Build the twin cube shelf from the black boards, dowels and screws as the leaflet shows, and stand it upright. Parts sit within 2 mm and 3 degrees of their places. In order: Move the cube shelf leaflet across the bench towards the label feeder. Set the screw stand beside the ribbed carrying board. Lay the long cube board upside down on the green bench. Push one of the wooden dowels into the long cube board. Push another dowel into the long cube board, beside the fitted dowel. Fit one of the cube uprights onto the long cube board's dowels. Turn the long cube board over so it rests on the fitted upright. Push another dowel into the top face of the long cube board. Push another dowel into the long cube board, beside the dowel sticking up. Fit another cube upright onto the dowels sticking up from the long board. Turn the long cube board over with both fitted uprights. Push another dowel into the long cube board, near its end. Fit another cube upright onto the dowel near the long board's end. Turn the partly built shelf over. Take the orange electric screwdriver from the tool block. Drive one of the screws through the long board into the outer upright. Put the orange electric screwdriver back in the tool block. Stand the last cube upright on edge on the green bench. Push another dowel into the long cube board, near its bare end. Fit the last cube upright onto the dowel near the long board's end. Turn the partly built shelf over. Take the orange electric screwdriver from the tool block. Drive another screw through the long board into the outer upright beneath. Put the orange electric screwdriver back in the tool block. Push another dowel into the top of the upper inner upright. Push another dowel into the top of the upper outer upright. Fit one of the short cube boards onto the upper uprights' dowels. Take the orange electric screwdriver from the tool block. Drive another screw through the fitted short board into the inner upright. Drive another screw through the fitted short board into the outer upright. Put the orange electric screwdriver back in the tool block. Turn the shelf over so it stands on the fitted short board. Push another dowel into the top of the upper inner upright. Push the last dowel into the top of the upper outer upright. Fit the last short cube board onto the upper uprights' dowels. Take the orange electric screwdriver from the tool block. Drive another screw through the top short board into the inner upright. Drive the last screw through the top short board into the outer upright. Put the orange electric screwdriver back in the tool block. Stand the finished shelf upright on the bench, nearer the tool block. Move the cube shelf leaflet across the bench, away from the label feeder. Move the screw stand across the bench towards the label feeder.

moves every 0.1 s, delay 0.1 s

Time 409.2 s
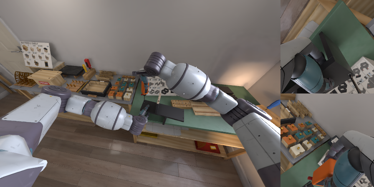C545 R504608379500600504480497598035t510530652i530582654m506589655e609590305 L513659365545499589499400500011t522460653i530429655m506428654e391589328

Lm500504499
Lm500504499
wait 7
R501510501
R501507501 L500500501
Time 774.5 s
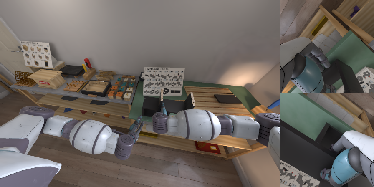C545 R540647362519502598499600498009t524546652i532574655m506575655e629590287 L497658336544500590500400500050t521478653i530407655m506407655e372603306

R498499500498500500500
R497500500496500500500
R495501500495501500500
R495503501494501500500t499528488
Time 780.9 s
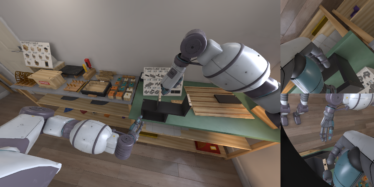C545 R544589350528589537417542463006t524539634i526575635m508554593e635572290 L497658336544500590500400500050t521478653i530407655m506407655e372603306

R520486518491514509500t500499500i500499500m500501500
R523491520491515509500t500502501i500502501m500500501
R526497522492515509500t500502501
R530504524493516509500
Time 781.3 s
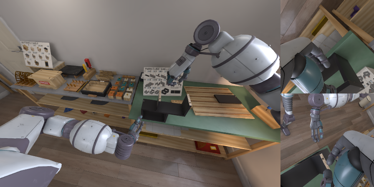C545 R552585356522595521407528475005t524539633i527574635m508554593e637572288 L497658336544500590500400500050t521478653i530407655m506407655e373603306

R532510525495516508500t500502500
R534517526496516507500
R534522526498516507500
R535528526499516506500
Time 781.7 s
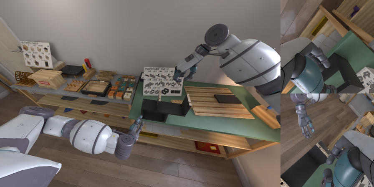C545 R566591368513599508401513498004t524541633i527575635m508554593e640576282 L497658336544500590500400500050t521478653i530407655m506407655e372603306

R535533526500515505500e509511482
R534537525501514505500e508511483
R533539524502513504500
R532541523503513504500
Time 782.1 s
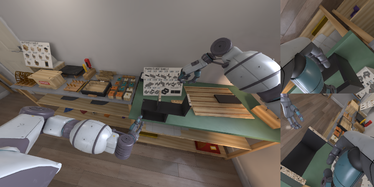C545 R578604377508600505402507517004t524541633i527575635m508554593e643579277 L497658336544500590500400500050t521478653i530407655m506407655e372603306

R530542522504512503500
R528544521504512503500
R526545521504511503500
R525545521505511502500
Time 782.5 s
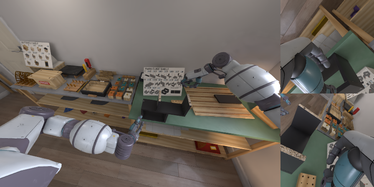C545 R592623387502600508406499535004t524541633i527575635m508554593e643588271 L497658336544500590500400500050t521478653i530407655m506407655e372603306

R524546521505511502500
R521548520504512503500e496517493
R518549519504512503500e493517496
R512549519503513502500e490518499
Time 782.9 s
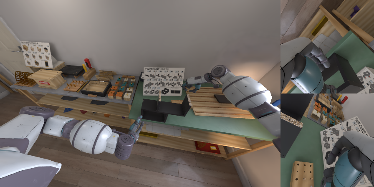C545 R600640394500599512413494549004t524541633i527575635m508554593e641593269 L497658336544500590500400500050t521478653i530407655m506407655e372603306

R506547518501514502500e487519502
R496544515498514503500e486518505
R488538513496515503500
R483531510496513502500
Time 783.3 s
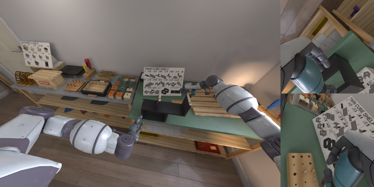C545 R602659401497599510424491565004t524541633i527575635m508554593e636601270 L497658336544500590500400500050t521478653i530407655m506407655e372603306

R483529506496510501500
R486527502497506500500
R492522501498504500500
R496514500
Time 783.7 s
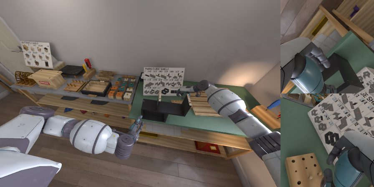C545 R596671403496600504434495575004t524541633i527575635m508554593e630606273 L497658337544500590500400500050t521478653i530407655m506407655e373603306

R499507500
hold
hold
hold
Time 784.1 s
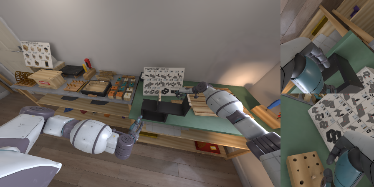C545 R596673404496600504434494575004t524541633i527575635m508554593e630607273 L497658337544500590500400500050t521478653i530407655m506407655e373603306

R500503500 L503499504t500495500i500504500m500504500
R500506501501500499500 L507498509500499500500t500494500i500505500m500505500
R500511501 L513496516501498500500t500494500i500505500m500505500
R501514501 L517495523501497500500m500501500
R501515501 L520495530500497500500t500499500m500501500
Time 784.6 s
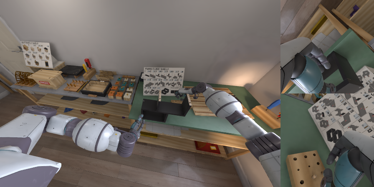C545 R596675404497600505434494575004t524541633i527575635m508554593e629608273 L500657340543500590500400500041t521473653i530411655m506411655e375604308

R500514501 L520496533500497500500t500498500i500502500m500501500
R500511500 L518497533t500499500i500501500e519496518
R500508499 L515498531t500500499
R500504500 L512499528t500501500i500499500
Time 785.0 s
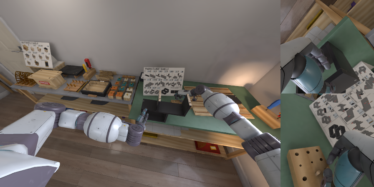C545 R596681404497600505434494575004t524541633i527575635m508554593e627610274 L508655353540499592500400499037t521471653i530414655m506413654e384604315

L510499524
L507501517
L505500512
L503500506
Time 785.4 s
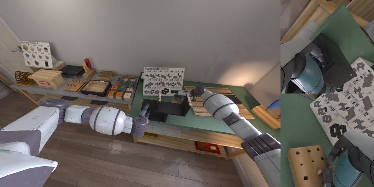C545 R596682404497600505434494575003t524541633i527575635m508554593e627610274 L512655363540499592500400499038t521472653i530413655m506413654e388602319

L502499503
hold
L500500500
hold
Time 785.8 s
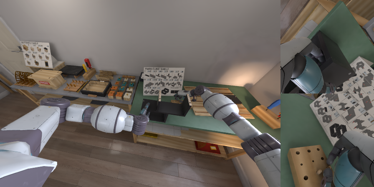C545 R596682404497600505434494575003t524541633i527575635m508554593e627610274 L513655364540499592500400499038t521472653i530413655m506413654e389602319

hold
hold
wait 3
R500501500t499500500
hold
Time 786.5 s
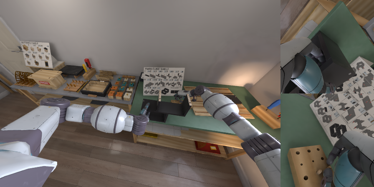C545 R596682404497600505434494575003t524541633i527575635m508554593e627610274 L513655364540499592500400499038t521472653i530413655m506413654e389602319

hold
Rt500501500i500498500
Rt500505500i500495500
hold
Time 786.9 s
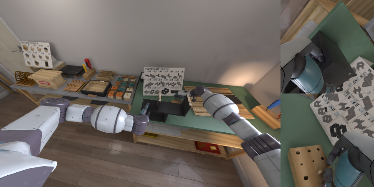C545 R596682404497600505434494575001t524542633i527573635m508554593e627611274 L513655364540499592500400499038t521472653i530413655m506413654e389602319

Ri500495500
Rt500498500i500495500
Rt500500499i500499499m500500499
Rt501503498i501498498m500500497
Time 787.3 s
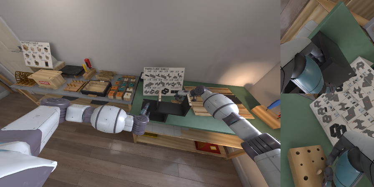C545 R596682404497600505434494575000t524544633i527569635m508554593e627611274 L513655364540499592500400499038t521472653i530413655m506413654e389602319

Rt502507497i501497497m500499496
Rt501506498m500500496
Ri501496498m500500496
Ri500497499m500500496
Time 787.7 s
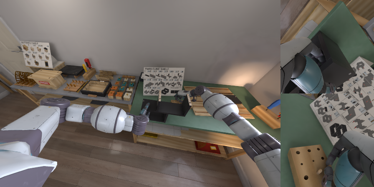C545 R596682404497600505434494575000t524546632i528569634m508554589e627611273 L513655364540499592500400499038t521472653i530413655m506413654e388602319

Rt501502500i500498500m500500496
Rt501501500i500499500m500500496
Lt500498500i500502500m500502500
R500499500m500501498 Lt500494500i500505500m500505500
